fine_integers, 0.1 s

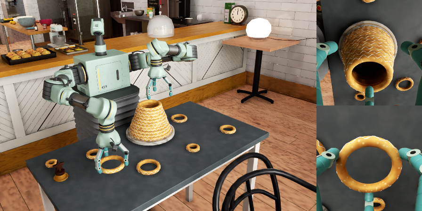R 622 -312 83, 0 0 -100, -68 -73 0, 107, tips 0 -62 147, 53 31 147, -52 30 147. L 410 108 217, 2 1 -100, 80 60 3, 117, tips 0 66 147, 58 -33 147, -58 -33 147. Base. Camera 1534 -763 759, -73 56 -40, 62 78 -3
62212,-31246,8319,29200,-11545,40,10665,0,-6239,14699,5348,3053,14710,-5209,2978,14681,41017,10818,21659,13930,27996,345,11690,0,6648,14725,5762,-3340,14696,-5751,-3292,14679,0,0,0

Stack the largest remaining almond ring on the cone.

59271,-26315,11185,29198,-11542,-22,9206,0,-5001,14762,3559,2127,14743,-3370,1897,14655,40310,15859,21250,13983,28100,251,10826,0,6148,14725,5462,-3140,14696,-5351,-3092,14679,-19,16,-1
